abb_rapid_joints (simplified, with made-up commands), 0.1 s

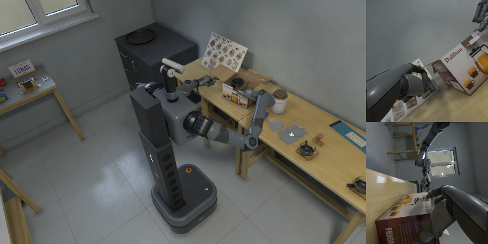R joints 39 38 -24 90 113 -62 -106, 630 -32 874, 50 63 -59, -51 77 39, 71, tips 17 -13 122, 29 106 123, 6 44 75, -13 40 67. L joints -8 67 -22 120 -37 -26 97, 566 269 842, 66 -9 -74, -74 9 -67, 0, tips 35 -77 95, 29 -110 121, 6 -40 65, -13 -37 59. Torso joints 531. Base. Camera -490 -1003 2055, 36 62 -69, 80 -59 -11
T_ROB_R: MoveAbsJ [39.0,38.3,-23.8,89.6,113.4,-62.0,-105.8], v10, fine, tool0;
T_ROB_R: g_MoveTo 71.0;
T_ROB_R: Set_thumb [16.9,-12.8,121.9];
T_ROB_R: Set_index [29.0,105.8,123.4];
T_ROB_R: Set_middle [5.6,43.6,74.6];
T_ROB_R: Set_ring [-13.1,40.1,66.7];
T_ROB_L: MoveAbsJ [-8.1,67.0,-22.3,119.6,-36.5,-26.4,96.9], v10, fine, tool0;
T_ROB_L: g_MoveTo 0.0;
T_ROB_L: Set_thumb [35.0,-76.9,94.5];
T_ROB_L: Set_index [29.5,-109.8,121.0];
T_ROB_L: Set_middle [5.6,-40.1,64.6];
T_ROB_L: Set_ring [-13.0,-37.3,59.1];
Set_torso [531.0];
Set_base [0.0,0.0,0.0];

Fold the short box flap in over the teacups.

T_ROB_R: MoveAbsJ [40.1,41.6,-26.1,93.7,110.9,-57.8,-99.9], v200, fine, tool0;
T_ROB_R: g_MoveTo 71.2;
T_ROB_R: Set_thumb [16.8,-12.5,122.1];
T_ROB_R: Set_index [28.7,106.0,123.4];
T_ROB_R: Set_middle [5.6,43.4,74.7];
T_ROB_R: Set_ring [-13.2,40.2,66.4];
T_ROB_L: MoveAbsJ [-1.1,83.3,-25.3,125.5,-18.1,-26.4,94.8], v800, fine, tool0;
T_ROB_L: Set_thumb [35.0,-76.8,94.7];
T_ROB_L: Set_index [29.4,-110.3,120.8];
T_ROB_L: Set_middle [5.6,-40.2,64.3];
T_ROB_L: Set_ring [-12.8,-37.3,59.0];
Set_torso [531.8];
